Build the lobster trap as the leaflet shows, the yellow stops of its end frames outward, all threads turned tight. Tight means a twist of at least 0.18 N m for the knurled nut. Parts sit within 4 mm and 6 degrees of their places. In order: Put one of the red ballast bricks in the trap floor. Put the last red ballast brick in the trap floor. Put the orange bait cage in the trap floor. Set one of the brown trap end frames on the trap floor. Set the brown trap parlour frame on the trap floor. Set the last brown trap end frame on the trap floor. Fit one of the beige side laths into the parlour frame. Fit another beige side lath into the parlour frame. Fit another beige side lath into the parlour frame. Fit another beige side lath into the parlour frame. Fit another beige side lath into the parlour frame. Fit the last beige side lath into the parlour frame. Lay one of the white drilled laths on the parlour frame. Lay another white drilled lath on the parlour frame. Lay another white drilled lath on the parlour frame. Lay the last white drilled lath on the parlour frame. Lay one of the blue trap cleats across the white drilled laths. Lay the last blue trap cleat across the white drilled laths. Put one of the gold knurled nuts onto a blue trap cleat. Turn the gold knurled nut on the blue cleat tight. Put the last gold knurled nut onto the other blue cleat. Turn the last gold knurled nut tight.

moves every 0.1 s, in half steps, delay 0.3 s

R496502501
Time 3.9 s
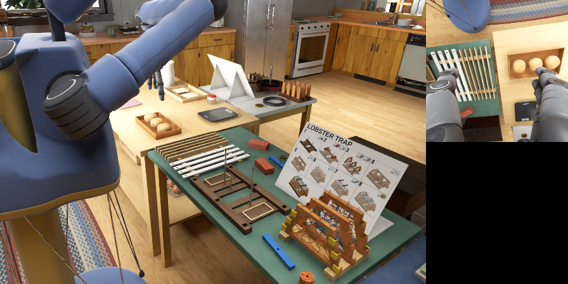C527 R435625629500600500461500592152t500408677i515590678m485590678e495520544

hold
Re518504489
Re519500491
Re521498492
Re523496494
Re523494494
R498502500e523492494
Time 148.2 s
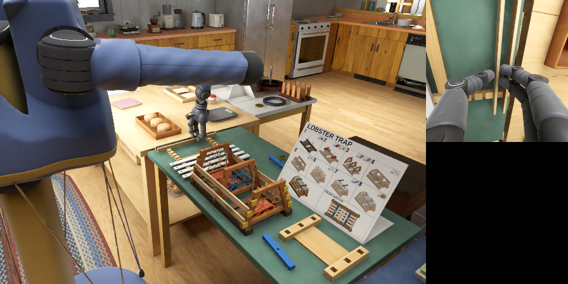C527 R483689635488598518446479581010t500483677i515516678m485515678e526569525

Rt500506499i500496500m500495500
R498500500
Rt500505500i500496500m500495500
Rt500503499i500498499m500497499
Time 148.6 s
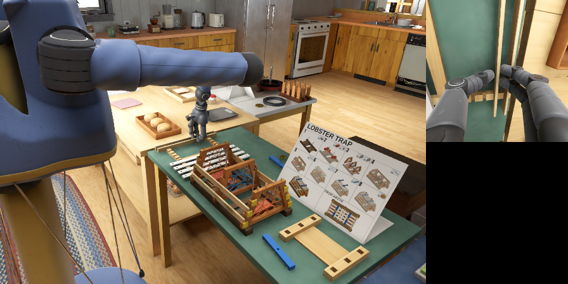C527 R483690635488598518446478581010t500483677i515515678m485515678e526570525

Rt500512494i500491496m500490495
Rt500521489i500484493m500483492
Rt500523487i500482492m500481491
Rt500523488
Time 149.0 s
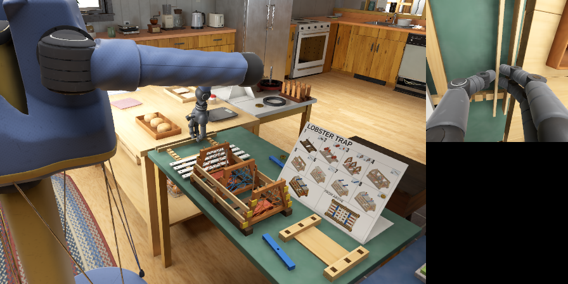C527 R483690635488598518446478581004t500487677i515513678m485513679e526570525

hold
hold
R498486498
R499470496e512480486
R507452484498498500500
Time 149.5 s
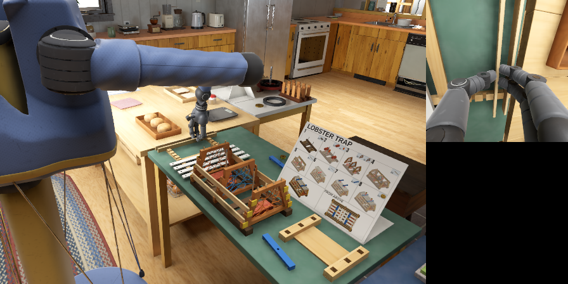C527 R483690635488598518446478581001t500488676i515512677m485512678e526570525

R515440471498494500500
R528428450498482498500
R537418434497468496500
R542412428498460498500
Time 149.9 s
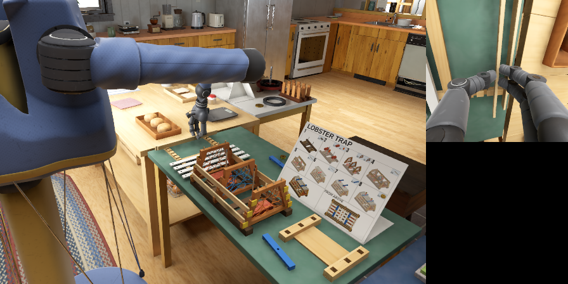C527 R484684633488598517445479581001t500488676i515512677m485512678e528565523

R542412426496456499500e532414431
R542412426494456499500
R540412426493456497500
R542412426495458497500
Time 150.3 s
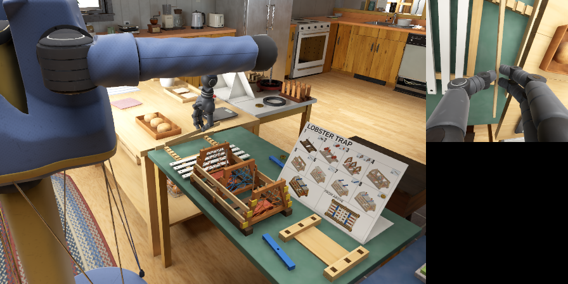C527 R491668620487598515430480569001t500488676i515512677m485512678e535552512

R543416423495456497500
R546430417495452497500e513428425
R549450408495448497500e511436423
R554468403495444497500e512448417
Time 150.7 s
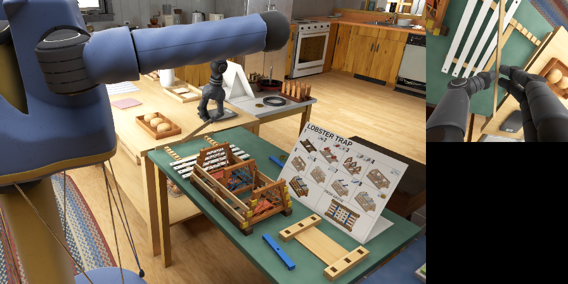C527 R500649604485599508412484544001t500488676i515512677m485512678e539533499

R557484396497442494500e511462415
R558502394497440494500e511472415
R558516394497440494500e511482415
R557524396499442494500e509490415
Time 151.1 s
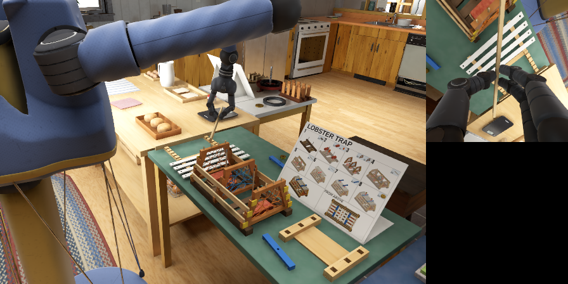C527 R511638584487599501401487509001t500488676i515512677m485512678e541518484

R555524397499446494500e508492409
R554526395499456496500e508502407
R551528399500470498500e507512405
R543540419500484498500
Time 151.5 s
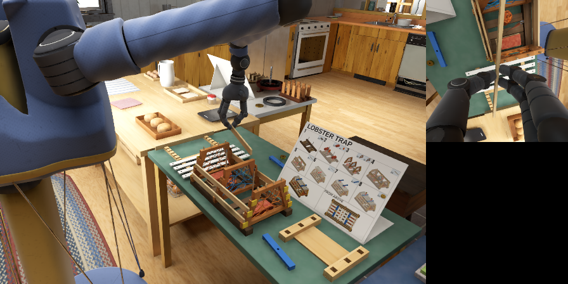C527 R524640562491600496406491466001t500488676i515512677m485512678e542511467

R529550444
R514556473
R503550493
R496532503
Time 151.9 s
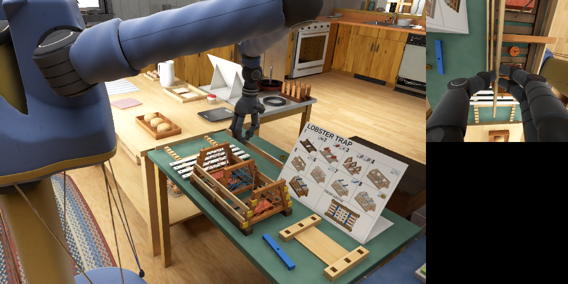C527 R535647541494600496417493445001t500488676i515512677m485512678e544512449

hold
hold
hold
hold
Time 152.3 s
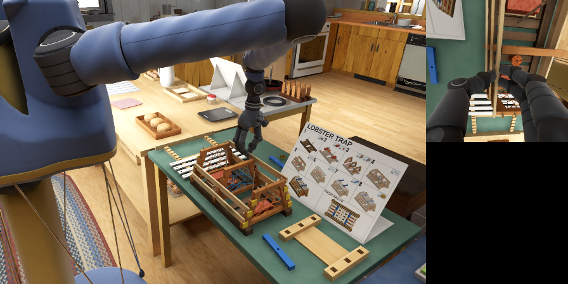C527 R538657537494600495417492445001t500488676i515512677m485512678e545518448

hold
hold
hold
hold
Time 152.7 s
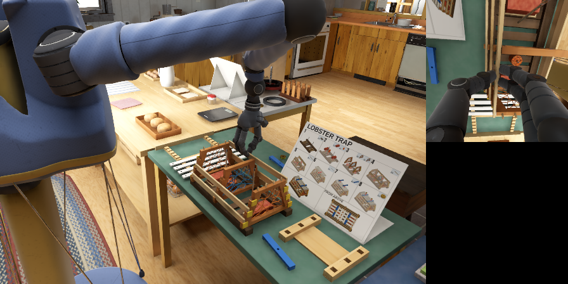C527 R537657537494600495417493445001t500488676i515512677m485512678e545518448

R496498503
hold
R496498503
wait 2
R495504497498500498500
R495508493496500499500
R495510495
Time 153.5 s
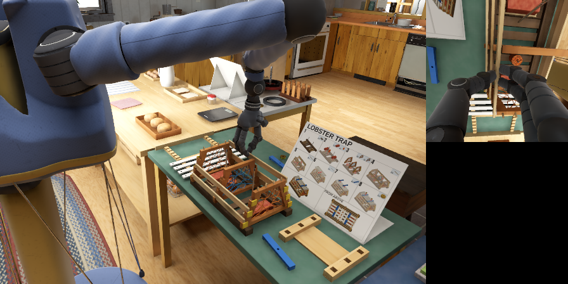C527 R537657537494600495417493445001t500488676i515512677m485512678e545518448

R496510499
R496510499
R496508501
R494506503
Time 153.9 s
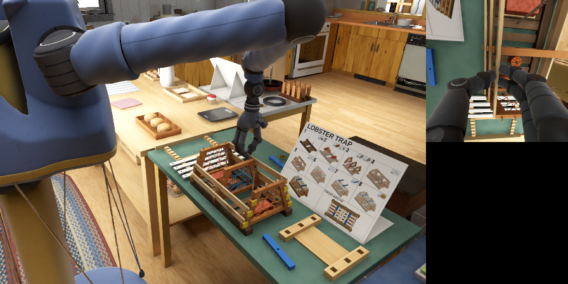C527 R537659536495600493417492445001t500488676i515512677m485512678e545519449

R493504505
R495504505502500500500
R496504503504500501500
R498508500e503512481
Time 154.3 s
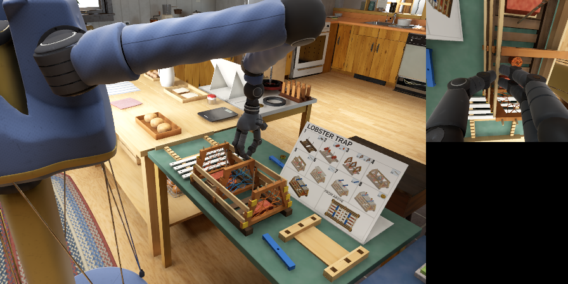C527 R537660536495600493417492445001t500488676i515512677m485512678e546520449

R498512498e503516491
R498510500
hold
hold
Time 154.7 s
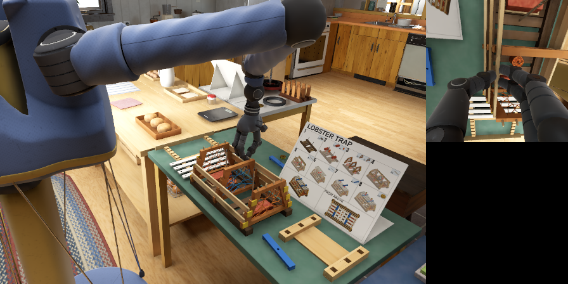C527 R537662537494600495417493445001t500488676i515512677m485512678e546521448

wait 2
Rt500511495i500491496m500490496
Rt500501500i500499500m500499500
Rt500499500i500501500m500501500
Rt500498500i500503500m500503500
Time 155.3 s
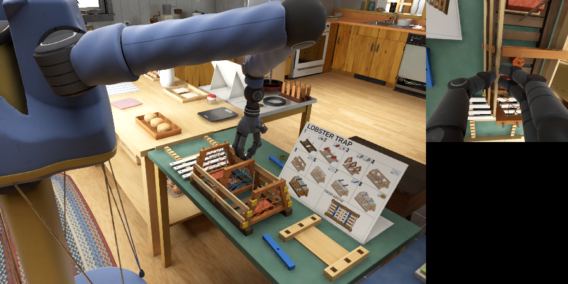C527 R537663536494600495417493445001t500488676i515512677m485512678e546522448

Rt500497499i500504499m500503499
Ri500503500m500503500
Rt500498500i500501500m500502500
Rt500498501i500501501
